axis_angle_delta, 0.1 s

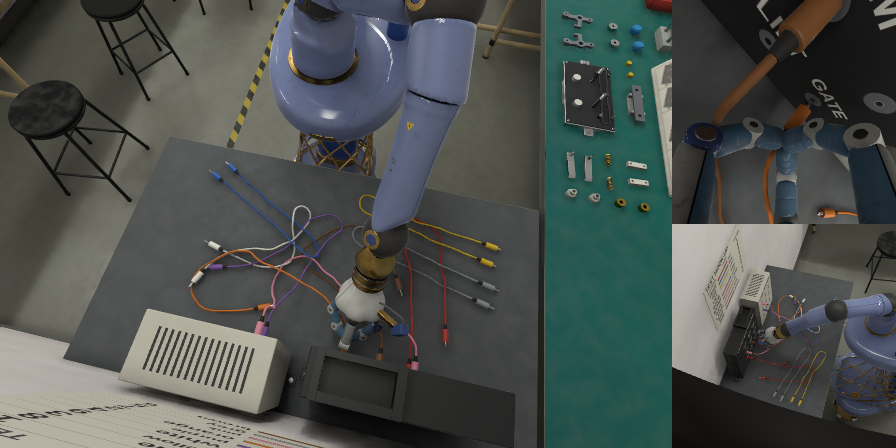R 637 182 49, 58 -9 -81, 26 -92 29, 0, tips 0 -8 133, 6 3 131, -7 7 134. Base. Camera 727 165 809, -39 -7 -92, -22 98 2

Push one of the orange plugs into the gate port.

position: 0.4 0.1 0.0; rotation: -0.54 -0.84 0.08 0.4; thumb: 0.0 1.1 -0.9; index: -1.2 -0.7 -1.0; middle: 1.4 -1.1 -1.3
base: 0.0 0.0 0.0
